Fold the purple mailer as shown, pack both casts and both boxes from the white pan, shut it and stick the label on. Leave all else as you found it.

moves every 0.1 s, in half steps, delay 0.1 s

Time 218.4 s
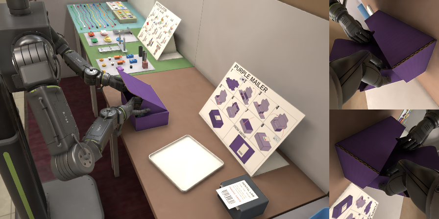C536 R494675490596516522478500597000t513534603i517545604m504545604r489544602l479543591e444649386 L474676536585517549450500587005t511475605i518458604m503458603r490454601l478458591e371646582

Lt501505499i500489501m500490501r500492501l499490501
Rt507518492i500489495l486506501 Lt502507499i500486501m500487502r500490501l499486501
Lt502506499i500488501m500488502
hold
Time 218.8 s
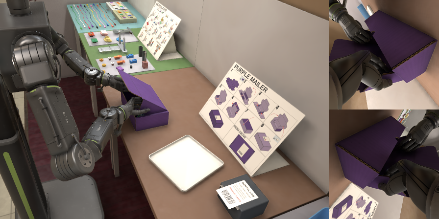C536 R494675490596516522477500597000t514534603i519544604m504545604r489544603l479544591e444649386 L474676536586517549450500587025t512483604i518445605m503446604r490444602l477445592e371646582

Lt501501500i500497500r500498500l500495500
Lt500499500
Lt500498501m500499500
hold
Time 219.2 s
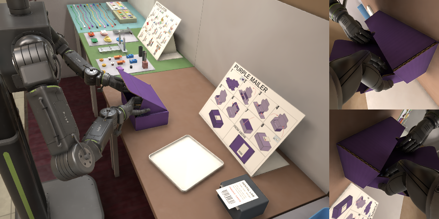C536 R494675490596516522477500597000t514533603i519544604m504545604r489545603l479545591e445649386 L474676536586517549450500587028t513484604i518442605m503443605r490442602l477441592e371646582

L483496494499502501500t500505501i500493501m500493501r500493500l500493500
L446486480496506507500t500512500i500488500m500487500r500488501l500487500
L417478475491512514500t500518499i500483500m500483500r500484501l500484499
L410470490486514522500t500518500i500482500m500482500r500482500l500484497
L425466515480512531500t500517499i499483500m500482500r500481499l500486495
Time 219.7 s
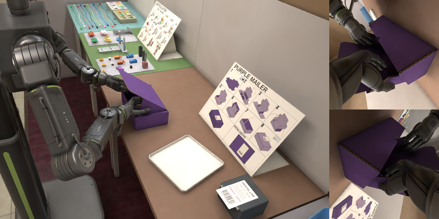C536 R494675490596516522477500597000t514533603i519544604m504546604r489545603l478545592e445649386 L466674533586522545454500589055t513496605i518429605m503428605r490429603l477426592e366641586

L446468539474510536500t500511499i500485499m500485500r500484499l500490495
L461468555473508541500l500493496
L471468565471506542500i500496499
L475466569471506542500l499496498
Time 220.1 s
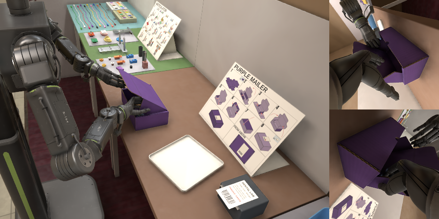C536 R494675490596516522477500597000t514533603i519544604m504546604r489545603l478545592e445649386 L457670539582544536458503591080t513510603i518411604m503411605r489411602l477416588e362625595

L478466566470506544500
L484462561468502539500
L494452551467494535500
Rt507519491r501496498l486504501 L504444538464484529500
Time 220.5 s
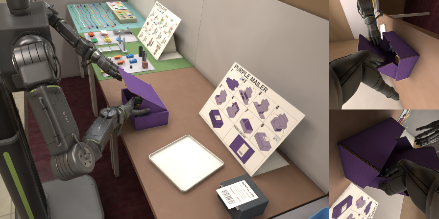C536 R494675490596516522477500597000t514533603i519544604m504546604r489545603l478545592e445649386 L454666548571566526460508591080t513510603i518411604m503411605r489410602l476412586e359609600

L515436524464474524500
L522432514464470521500
L527428507464466521500
L530428505464466521500
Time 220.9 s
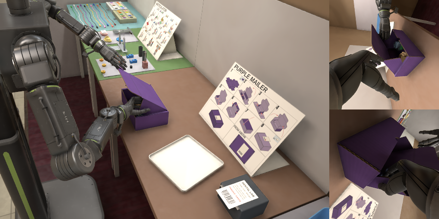C536 R494675490596516522477500597000t514533603i519544604m504546604r489545602l478546592e445649386 L456656553558579520447518583080t513510603i518411604m503411605r489410602l476412586e359603601

L533430499466466519500
L535436491466466519500
L541442471466466517500
L549450450467468515500
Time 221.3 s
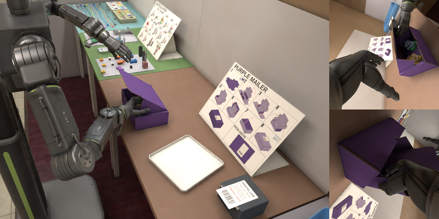C536 R494675490596516522477500597000t514533603i519544604m504546604r489545602l478546592e445649386 L461646552546588514430526567080t513510603i518411604m503411605r489410602l476412586e365604602

L557464419472472511500e613542496
L562480395474476511500
L565490378477478508500
L567496371477480508500
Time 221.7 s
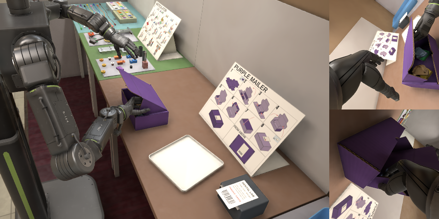C536 R494675490596516522477500597000t514533603i519544604m504546604r489545602l478546592e445649386 L469642540538592506419529552080t513510603i518411604m503411605r489410602l476412586e384611601

L564498368476480507500
L564500368476480507500
L564500368477480508500
L555508371479480507500e623552402
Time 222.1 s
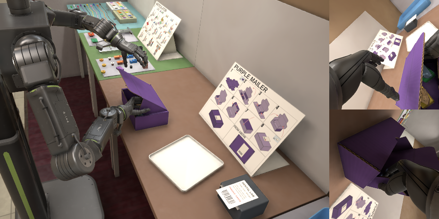C536 R494675490596516522477500597000t513533603i519544604m504546604r489545603l478546592e445649386 L480642520533594499413531539080t513510603i518411604m503411605r489410602l476412586e407622590

Ri497489494 L532528382482482507500
L511540403486486503500
L498534438490492501500
hold
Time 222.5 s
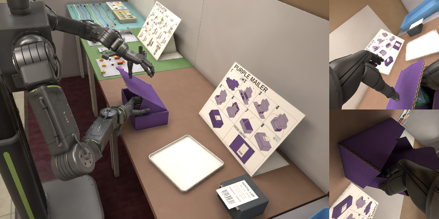C536 R494675490596516522477500597000t513534603i515544604m504546604r489545603l477546592e444649386 L485645502530595493409531527080t513510603i518411604m503411605r489410602l476412586e419630577

hold
hold
R500500500 L496502499500500500500t502501500
Ri502489495r501497499 Lt503501500
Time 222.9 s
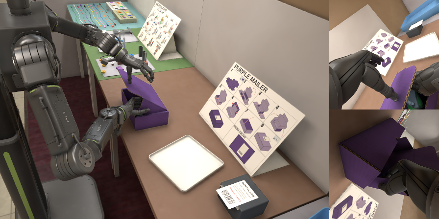C536 R494676490596516522477500597000t513534603i515544603m504546604r489545603l477546592e444649386 L485647499530595491409531526080t511510603i518411604m503411605r489410602l476412586e419631576

hold
Lt504501500
Rt504511495i500493497r500498499l494501500 Lt504502500
Rt501502500i499499500m500499500r500499500l498500500 Lt505502500
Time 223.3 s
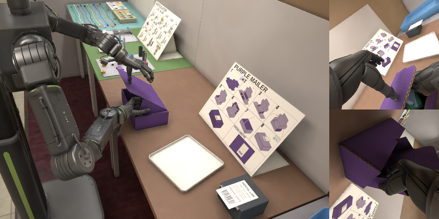C536 R494676490596516522477500597000t513534603i517544604m504546604r490546603l477546592e444649386 L485647499530595492409531526080t511510603i518411604m503411605r489410602l476412586e419631576

Rt500499500i499501500m500501500r500501500l500501500
Rt500499500i499502500m500502500r500502500l500502500
Rt500499500i499502500m500503500r500503500l500502500
Rt500498500i499503500m500503500r500503500l500504500 Lt502502499
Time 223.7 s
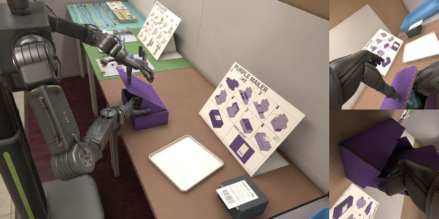C536 R494676490596517522477500597003t513531603i515546604m504548604r489548603l478548592e445649386 L485647499530595492409531526080t514510603i518411604m503411605r489410602l476412586e419631576

Rt500491500i500509500m500508500r500510500l497511500
Rt500491501i501509501m500509501r500510499l500511500
Rt500492501i501508501l499509500 Lt502501500
Ri502505501l499506500
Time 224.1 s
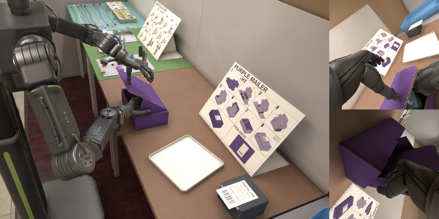C536 R494676490596517522478500597020t513523604i516555605m504556605r489557602l478558592e444649386 L485647499530595492409531526080t514511603i518411604m503411605r489410602l476412586e419631576

Rl498506500
Rt500499500 Lt501501499
Rt500499500i501501500
hold
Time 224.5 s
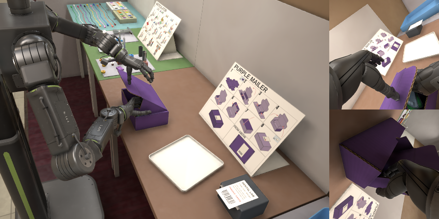C536 R494676490596517522478500597024t513521604i517558605m504557605r489558602l478562592e444649386 L485647499530595492409531526080t513510603i518411604m503411605r489410602l476412586e419631576

R483494494500498503500t500496500i501504500m499504500r500504500l498506499 Lt503502499
R446486480499492507500t500490500i500509500m499510500r500509500l498511499 Lt503501500
R421478462496488516500t500485500i500514500m500515500r500514500l497518498
R424472448493486527500t500482500i500517500m500517500r500517500l500515498 Lt502500500
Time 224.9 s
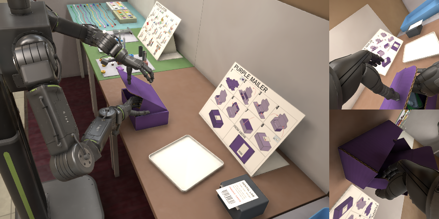C536 R489674488595520525475500597040t513513605i518566605m503566605r489566602l476573591e444646382 L485647500530595492409531526080t514511603i518411604m503411605r489410602l476412586e419631576

R450468440490488535500t500481500i500518500m500518500r500518500l501511497 Lt503500500
R481470438487492544500t500482499i500515500m500518500r500516500l501509496
R504470438484494546500i500510499r500510500 L500500500t503500499
R515472438484496549500i500506499r500506500
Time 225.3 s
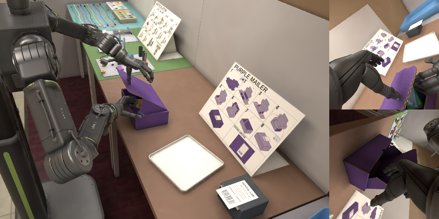C536 R483671478587541528469500595081t512492604i518586605m503587606r489586602l477586587e448632373 L485647499530595492409531526080t515510603i518411604m503411605r489410602l476412586e419631576

R522472439484496549500r500504500 Lt502499499
R526474444482498551500 Lt499499500
R540476455482500548500t500499500 Lt500499500
R565480475483506545500 Lt497498501
